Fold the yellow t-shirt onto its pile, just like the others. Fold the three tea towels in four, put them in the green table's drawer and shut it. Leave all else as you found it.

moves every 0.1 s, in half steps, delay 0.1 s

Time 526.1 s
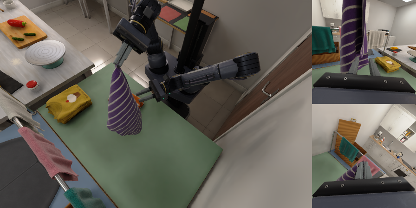C558 R473586338460534415420442514002e484595460 L486658354409511459459500591029e601605367

hold
hold
hold
hold
hold
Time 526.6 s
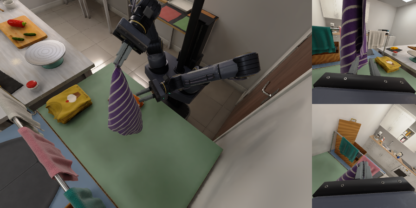C558 R473586338460534415420442514002e484595460 L486658354409511459459500591029e601605367

hold
hold
hold
hold
hold
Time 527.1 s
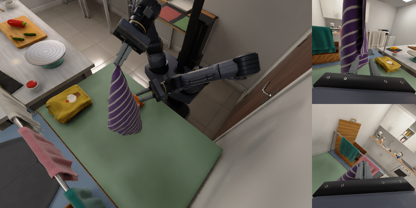C558 R473586338460534415420442514002e484595460 L486658354409511459459500591029e601605367

hold
hold
hold
hold
hold
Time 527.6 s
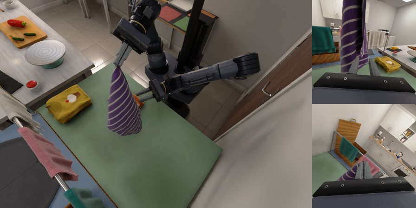C558 R473586338460534415420442514002e484595460 L486658354409511459459500591029e601605367

hold
hold
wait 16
R501498502501500502500
R499498503502498504500
R499500503503498505500
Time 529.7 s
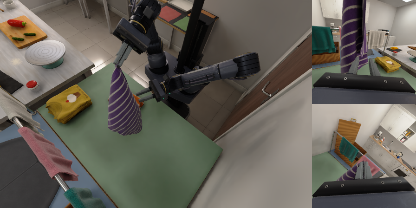C558 R473586338460534415420441514002e484595460 L486658354409511459459500591029e601605367

R499500503502498508500
R501498502502498508500
R501498502504496507500
R501498502504496507500
R498498501503498505500
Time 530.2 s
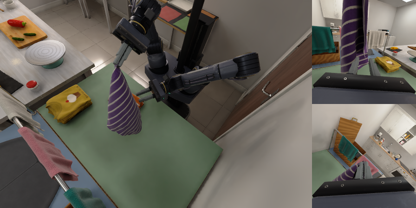C558 R473586338460534415424436510002e484595459 L486658354409511459459500591029e601605367

R499498503501498506500
R499498503501498506500
R499498503504498507500
R501498502504498507500
hold
